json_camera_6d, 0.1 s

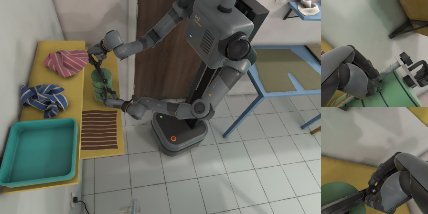R -354 -241 1074, -18 54 82, -91 -40 6, 17, tips 16 29 123, 25 63 124, 6 61 124, -13 42 57. L -300 -97 1086, -47 -77 43, 87 -32 37, 0, tips 17 -42 123, 24 -53 124, 6 -51 124, -13 -55 121. Base. Camera 1026, 14 -56 -82
{"right": {"position": [-0.354, -0.241, 1.074], "rotation": [-0.366, 0.740, -0.564, -0.913, -0.404, 0.062], "gripper": 0.017, "thumb": [0.016, 0.029, 0.123], "index": [0.025, 0.063, 0.124], "middle": [0.006, 0.061, 0.124], "ring": [-0.013, 0.042, 0.057]}, "left": {"position": [-0.300, -0.097, 1.086], "rotation": [0.143, -0.550, -0.823, 0.873, -0.321, 0.367], "gripper": 0.000, "thumb": [0.017, -0.042, 0.123], "index": [0.024, -0.053, 0.124], "middle": [0.006, -0.051, 0.124], "ring": [-0.013, -0.055, 0.121]}, "base": [0.000, 0.000, 0.000]}

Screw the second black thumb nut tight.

{"right": {"position": [-0.353, -0.244, 1.073], "rotation": [-0.400, 0.725, -0.562, -0.898, -0.431, 0.083], "gripper": 0.002, "thumb": [0.019, 0.050, 0.117], "index": [0.024, 0.052, 0.121], "middle": [0.006, 0.052, 0.120], "ring": [-0.013, 0.041, 0.058]}, "left": {"position": [-0.299, -0.096, 1.085], "rotation": [0.142, -0.549, -0.824, 0.872, -0.324, 0.367], "gripper": 0.000, "thumb": [0.023, -0.066, 0.113], "index": [0.022, -0.034, 0.115], "middle": [0.006, -0.053, 0.125], "ring": [-0.013, -0.049, 0.118]}, "base": [0.000, 0.000, 0.000]}
